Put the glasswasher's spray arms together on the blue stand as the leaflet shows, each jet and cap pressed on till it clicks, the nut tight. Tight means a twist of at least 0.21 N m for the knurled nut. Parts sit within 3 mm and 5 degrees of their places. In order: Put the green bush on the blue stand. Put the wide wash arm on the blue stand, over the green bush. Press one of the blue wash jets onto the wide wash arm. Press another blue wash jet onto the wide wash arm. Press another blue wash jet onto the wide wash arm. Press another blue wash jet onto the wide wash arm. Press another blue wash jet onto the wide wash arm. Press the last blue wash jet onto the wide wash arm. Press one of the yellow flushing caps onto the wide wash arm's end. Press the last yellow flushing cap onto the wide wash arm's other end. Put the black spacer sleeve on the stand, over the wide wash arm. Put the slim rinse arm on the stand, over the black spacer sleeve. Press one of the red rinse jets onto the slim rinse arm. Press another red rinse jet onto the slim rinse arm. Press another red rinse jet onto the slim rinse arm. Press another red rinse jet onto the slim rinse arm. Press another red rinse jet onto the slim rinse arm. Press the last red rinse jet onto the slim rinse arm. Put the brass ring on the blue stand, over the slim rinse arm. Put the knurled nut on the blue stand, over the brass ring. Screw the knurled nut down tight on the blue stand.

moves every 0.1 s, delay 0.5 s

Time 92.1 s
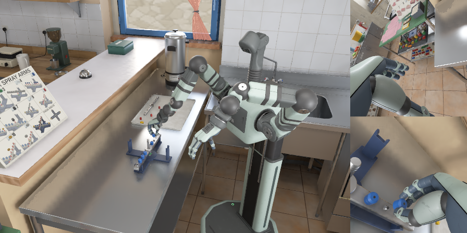C529 R474727605500600501416499554012t513526605i520552605m505549605r492536547e534620597 L530662476499600500591501542080t513510603i518411604m503411605r489410602e620616485

R501504499t500514496i499494498m500493497r500500501
R502509497t501520493i499490497m500491496
R502511497m500490496
R501509499499500501500r500500499
R500506501
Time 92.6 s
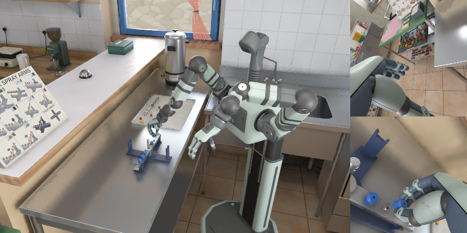C529 R474727606500600500416499554012t513526605i520552605m505549605r492536547e534621597 L530662476499600500591501542080t513510603i518411604m503411605r489410602e620616485

R501504502t501520493m500490495
R501504501
R501505501
R500506501
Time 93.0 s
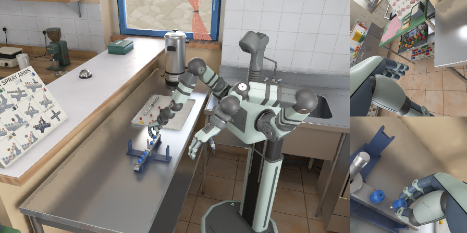C529 R474731604499600500416499554011t513527605i521551605m505549605r492536548e532623595 L530662475499600500591501542080t513510603i518411604m503411605r489410602e620616485

R500506501
R501507501
R501508501t502522492
Rt502524490i497489496m499488494
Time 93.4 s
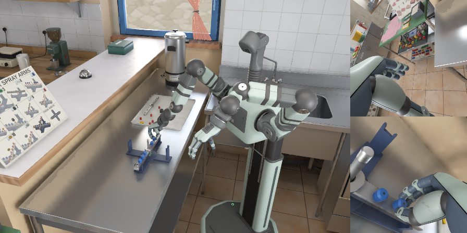C529 R475733604499600500416499554011t513527605i521551605m506549605r492536547e531625595 L530662476499600500591501542080t513510603i518411604m503411605r489410602e620616485

Rt503527488i497488495
Rt503528487i497487495m498487493
hold
Rt502522492i498491497m499490496
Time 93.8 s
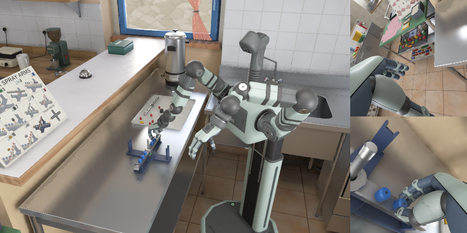C529 R474734604498600500416498554010t513526605i521551605m506548605r492536547e530626594 L530662475499600500591501542080t513510603i518411604m503411605r489410602e620616485

R501502502t502507498i499496499m503498499
R501499503500500500500t501498500i500499500m503503501
Ri500500499
R500499502t500499500m501503500
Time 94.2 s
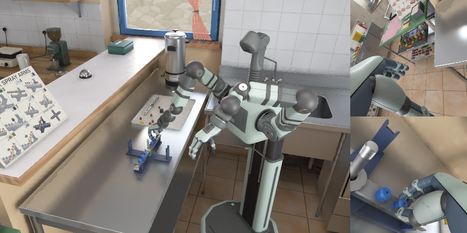C529 R474735604498600500416499554008t512527604i520551605m502546604r492536547e530626594 L530662475499600500591501542080t513510603i518411604m503411605r489410602e620616485

R501499501t500499500i500501499
R501498502t500498500i500503500m501504500
R502492506t500494500i500507500m501510500r500499502
R502486513t500498500i499504501m501506501r500499504
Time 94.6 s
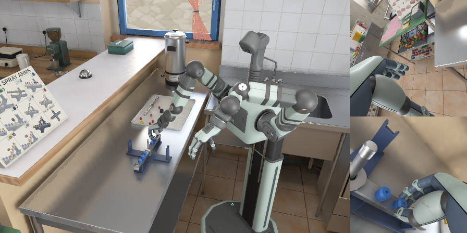C529 R474734605498600500416499554013t513525604i521552605m505548605r492536547e530626594 L529662476499600500591501542080t513510603i518411604m503411605r489410602e620616486

R503483523500499500500t500497500i499505501m500506501r500498505
R504483534i500502501r500499505
R506484543500499500500i500501500m499502500r500499504
R507486550500498500500r500500503
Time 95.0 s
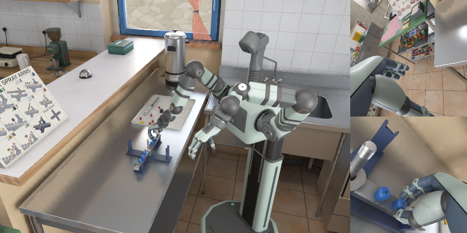C529 R474734605498600500416499554017t513523604i521554605m506551605r492536547e530626594 L530662475499600500591501542080t513510603i518411604m503411605r489410602e620616485

R508488553500498500500r500500502
R509490554500498500500
R510492554500498500500r500500501
R510493553500498500500
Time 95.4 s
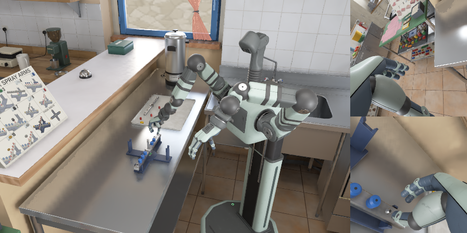C529 R476726618498600500415498553027t513520604i520559606m506559605r492534553e533618604 L530662475499600500591501542080t513510603i518411604m503411605r489410602e620616485

R511493553500498500500
R512495552499498500500e510496536
R513496552499498500500e506499520
R513496553500498500500e501502513
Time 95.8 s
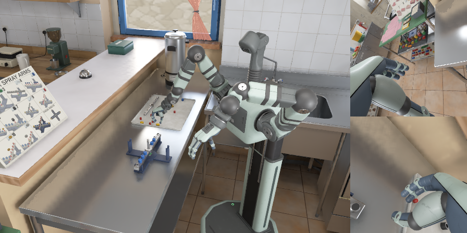C529 R479722637498600500414498551027t513519604i520559605m505559605r492534555e534613618 L530662476499600500591501542080t513510603i518411604m503411605r489410602e620616485

R513496552500498500500e497504513
R514497553500498500500e492508514
R515498554e488511515
R516499554500498500500e485515517
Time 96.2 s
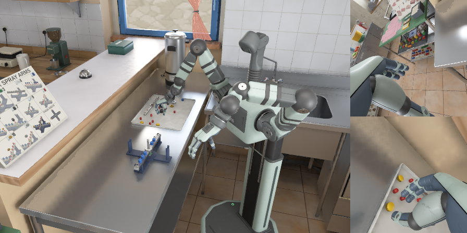C529 R484720660498600499413499548027t513519604i520559605m505559605r492534555e538610637 L530662476499600500591501542080t513510603i518411604m503411605r489410602e620616485

R516499552500498500500e485517521
R517500552500498500500e487519527
R518500552e493519532
R519501552500499500500e496521534
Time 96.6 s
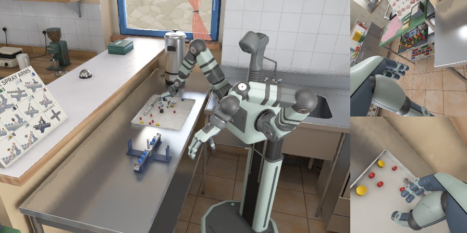C529 R490719682498600500411499546027t513519604i520559605m505559605r492534555e537612643 L530662476499600500591501542080t513510603i518411604m503411605r489410602e620616486

R520502552500498501500e498524536
R520503551e498528536
R520504551500498500500e504529537
R521505551e506532537
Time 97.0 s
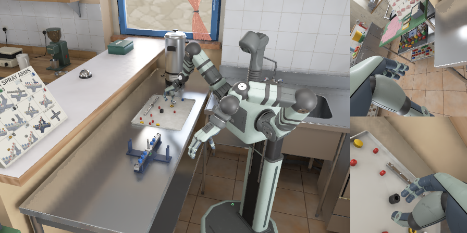C529 R498719707499600500410499543027t513519604i520559605m505559605r492534555e531621656 L529662476499600500591501542080t513510603i518411604m503411605r489410602e620616486

R522507550501499501500e508538538
R523508549501498501500e516537538
R523511548e523540538
R522513546501499501500e525545535
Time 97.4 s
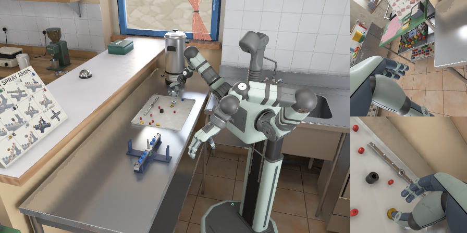C529 R506720728499600499408500540027t513519604i520559605m505559605r492534555e531632671 L529662476499600500591501542080t513510603i518411604m503411605r489410602e620616486

R518515537501499501500e522547528
R514514528e521544521
R510515519501499500500e517540515
R505517510501498500500e511533509
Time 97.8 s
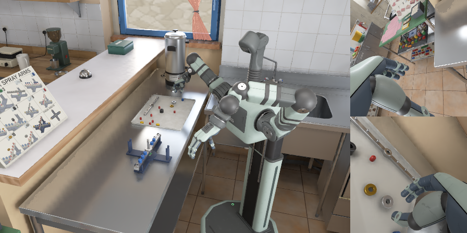C529 R515724749499600499407500538027t513519604i520559605m505559605r492534555e538647688 L529662476499600500591501542080t513510603i518411604m503411605r489410602e620616485

R503513505
R503505503
R502500501
hold
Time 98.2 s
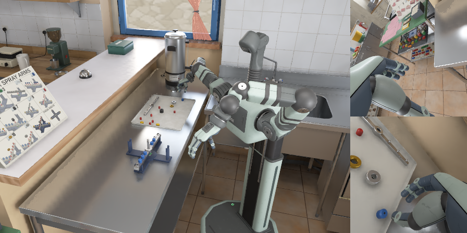C529 R522731761499600499407500537027t513519604i520559605m505559605r492534555e547666697 L530662476499600500591501542080t513510603i518411604m503411605r489410602e620617485

hold
hold
hold
R502499498
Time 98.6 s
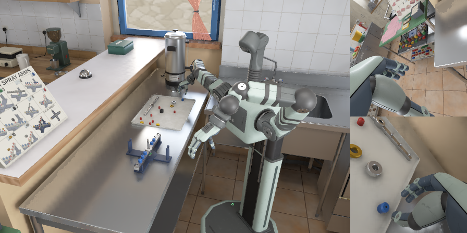C529 R522735763500600500406500535027t513519604i520559605m505559605r492534555e549671698 L529662476499600500591501542080t513510603i518411604m503411605r489410602e620616485

R502499497
hold
hold
R501499499499500500500
R501501499
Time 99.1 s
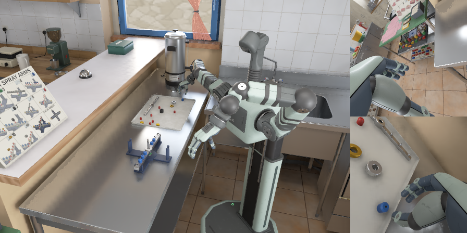C529 R522735763499600500406499535027t513519604i520559605m505559605r492534555e549671698 L529662476499600500591501542080t513510603i518411604m503411605r489410602e620616485

R500510498500500500500
R499518495
R499521495500500499500
R500518497t500502500i500498500m500498500
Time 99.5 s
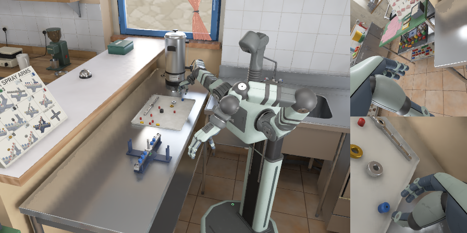C529 R522735762499600500406499535027t513519604i520559605m505559605r492534555e548670698 L529662476499600500591501542080t513510603i518411604m503411605r489410602e620616485

R501514499t500505500i500495500m500495500
R501510500m500495500
R501505500t500505500i500495500m500495500
Rt500504500i500495500m500495500
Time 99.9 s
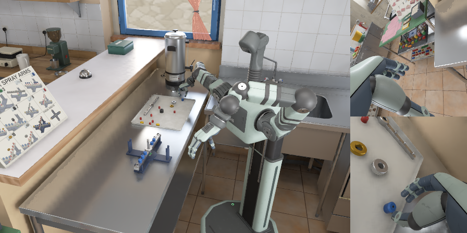C529 R521741761500600500406500535027t513519604i520559605m505559605r492534555e548671698 L529662476499600500591501542080t513510603i518411604m503411605r489410602e620616485

Rt499504500i500495500m500495500
Rt499499500i500494500m500499500
Rt500503499i500499499m500499499
Rt501508498i499498499m500497498r500500499
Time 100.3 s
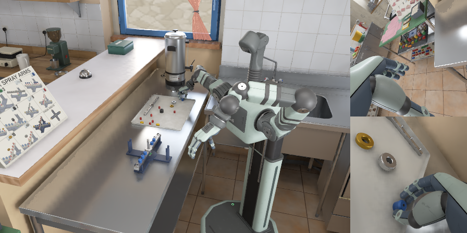C529 R521746761500600499406501535019t513523604i520555605m505555605r492534555e548674698 L529662476499600500591501542080t513510603i518411604m503411605r489410602e620616485

Rt502511497m500496498r500500497
Rt501509498i499497499
Ri499496499
Rm500495499r500500498
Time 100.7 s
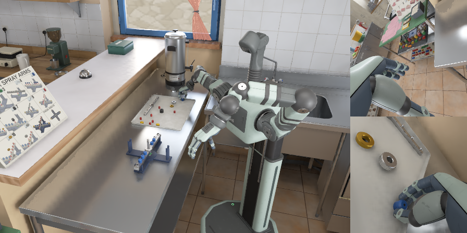C529 R521746761500600500406500535015t512524605i520550606m505552606r492534555e549674698 L529662476499600500591501542080t513510603i518411604m503411605r489410602e620616485

R500496499t501508498i499495499r500500498
R498487498t501509497r500500498e498488499 Le501500500
R493477496m499495498r500500498e495475496
R483470491r500500498
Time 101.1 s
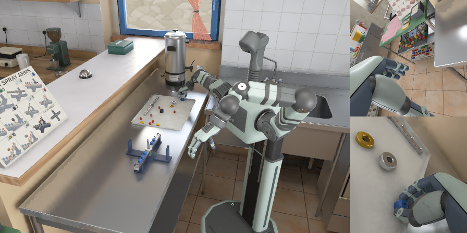C529 R521746761500600500406501535013t513526604i520551605m505552605r492534553e549674698 L529662476499600500591501542080t513510603i518411604m503411605r489410602e620616485

R473470485i499495498r500500498
R462472480500500500500r500501498
R456476476t500510498
R453480473500501500500
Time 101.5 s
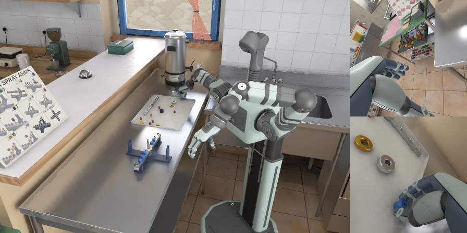C529 R520741761500600500407500536013t513526604i520551606m505551606r492534550e547669698 L529662476499600500591501542080t513510603i518411604m503411605r489410602e620616485

R454483472r500501499
R454485469
R456486467500501500500
R457488465
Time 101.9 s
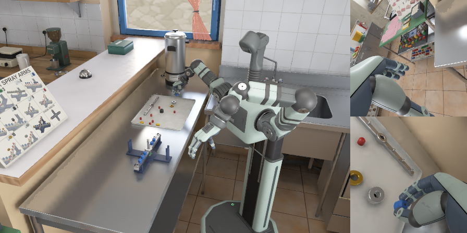C529 R507731755500600500407500536012t513526604i519551605m505551606r492535548e542657693 L530662476499600500591501542080t513510603i518411604m503411605r489410602e620616486

R459490463500501500500
R461491461
R463492459500501500500
R466493455
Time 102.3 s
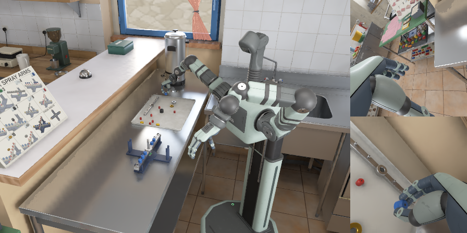C529 R485724741500600500407500537012t513526605i519551605m505551606r492536547e529645680 L529662476499600500591501542080t513510603i518411604m503411605r489410602e620616486

R470494452
R474495450500501500500
R479496448t501511496
R484498446m500495497
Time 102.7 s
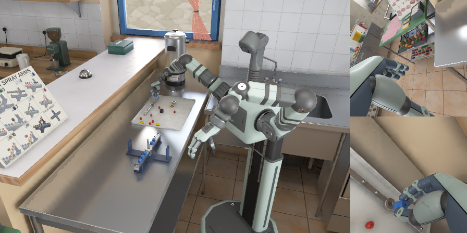C529 R469721727500600500408500538012t513526605i519551605m505551606r492536547e523641670 L529662476499600500591501542080t513510603i518411604m503411605r489410602e620616486

R489498444500501500500m500494497
R495499444t500510497e496493452
R499500443e500493451
R504501443500501500500
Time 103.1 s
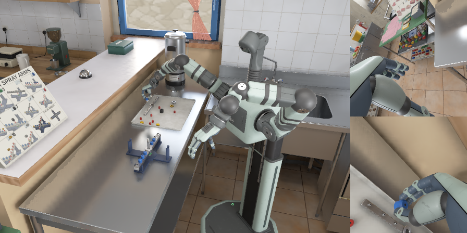C529 R455719705500600500408500540012t513526605i519551605m505551606r492536547e516635651 L529662476499600500591501542080t513510603i518411604m503411605r489410602e620616486

R508501444
R512501445
R516502445500501500500
R519503447
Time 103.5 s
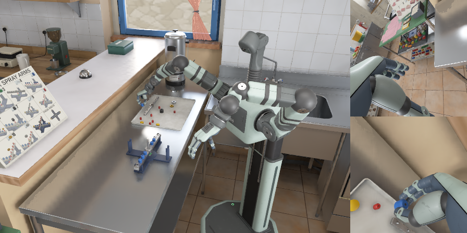C529 R451719684500600500409500541012t513527604i520551605m505551605r492536547e514632637 L529662476499600500591501542080t513510603i518411604m503411605r489410602e620616486

R522504448
R524505448500501500500
R526505450e526497463
R527506451e527491476
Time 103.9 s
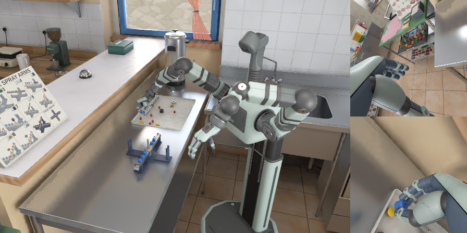C529 R455720657500600500409500542012t513526604i519551605m505551605r492536547e519628612 L530662476499600500591501542080t513510603i518411604m503411605r489410602e620616486

R527506456500501499500e524488488
R525506461e520489493
R521506469e513493496
R516507477500500500500e507496498
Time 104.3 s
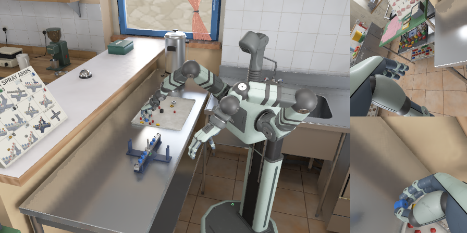C529 R464722635500600500410500543012t513526604i520551605m505551605r492536547e529627595 L530662476499600500591501542080t513510603i518411604m503411605r489410602e620616486

R511507485e502499500
R505504493e499500501
Re498500501
hold
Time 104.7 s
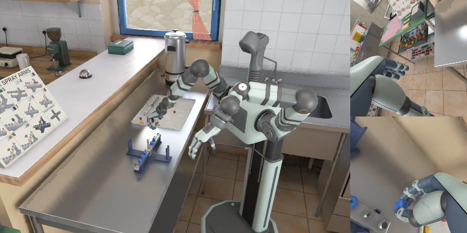C529 R473725619500600500410500544012t513526604i520551605m505551605r492536547e536623592 L530662476499600500591501542080t513510603i518411604m503411605r489410602e620616486

hold
hold
hold
R500500502
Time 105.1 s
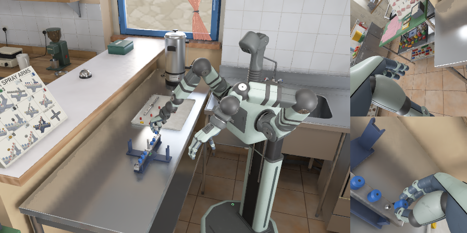C529 R477727613500600500410500544012t513526604i520551605m505551605r492536547e539621591 L530662475499600500591501542080t513510603i518411604m503411605r489410602e620616486

hold
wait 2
R501504498500500501500t500513496i499493498m500493497e496503500
R501508496499500502500t502522492i499489496m500489495e493505501
R501510497t502526489i498487495m500487494e491506502
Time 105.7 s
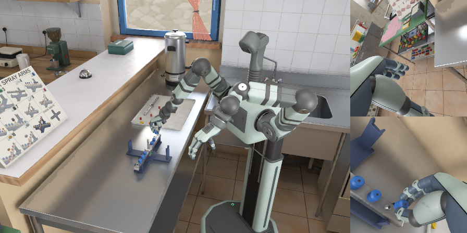C529 R477727613500600500410500544012t513526604i520551605m505551605r492536547e538621591 L530662475499600500591501542080t513510603i518411604m503411605r489410602e620616486

R500509499t503526489i498487495m500486494e490505504
R500507501e491503505
R501505501m499486493e492502506
R501504501e493502506
R501504501e493502505
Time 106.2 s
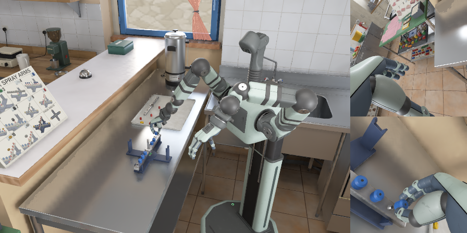C529 R477729612499600500410499544011t512527604i520550605m505551605r492536547e536623592 L530662475499600500591501542080t513510603i518411604m503411605r489410602e620616486

R501506501e493504503
R501507501
R501507501
R501508501t504526488
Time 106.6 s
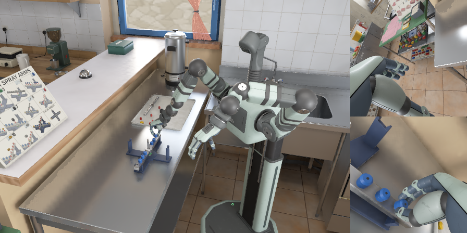C529 R477732612499600499410499544010t512528604i521550605m506551605r492536547e533624594 L530662476499600500591501542080t513510603i518411604m503411605r489410602e620616486

hold
hold
R501504501500500500500t503520492i498491497m500490496
R501501502t501507498i499497499m500496499
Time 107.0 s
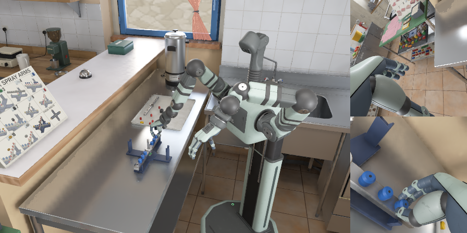C529 R477734612498600500410499544010t512527604i521549605m505551605r492536547e531625595 L530662475499600500591501542080t513510603i518411604m503411605r489410602e620616486

R501501502t500499500i500501500m500501500
R501501501
Ri500501500m500501500
R501499502t500500499i500501500m500501500
